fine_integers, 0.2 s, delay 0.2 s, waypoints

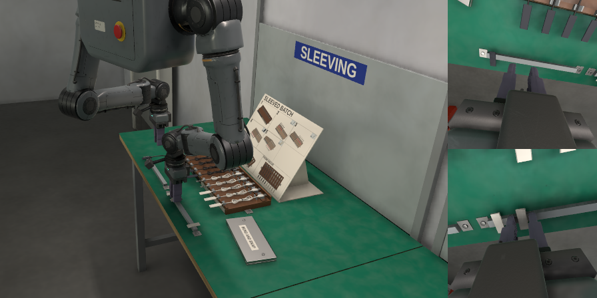R 148 32 27, 0 0 -100, -34 -94 0, 23. L 272 288 117, 0 0 -100, -34 -94 0, 23. Base. Camera -681 -1003 809, 65 64 -41, 71 -70 4
14849,3224,2733,30907,-5491,18,2323,27236,28752,11654,30922,-5490,35,2340,0,0,0

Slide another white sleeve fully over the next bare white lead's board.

14883,3305,2299,30893,-5523,57,23,27192,28774,11619,30956,-5492,56,2340,21,-4,5
